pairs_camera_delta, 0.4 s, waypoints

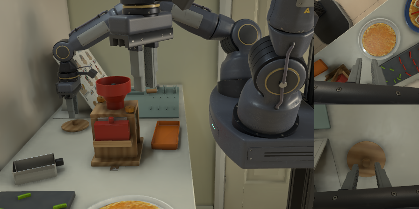R -295 30 1138, 4 94 34, -4 34 -94, 32. L -22 -40 583, 4 94 34, -67 28 -69, 19. Base. Camera 1304, -4 -94 -34

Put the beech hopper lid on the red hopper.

R: position x=+1 y=+30 z=+12 | L: position x=+0 y=+0 z=+0 | base forward=+0 left=+0 turn_left=+0.0
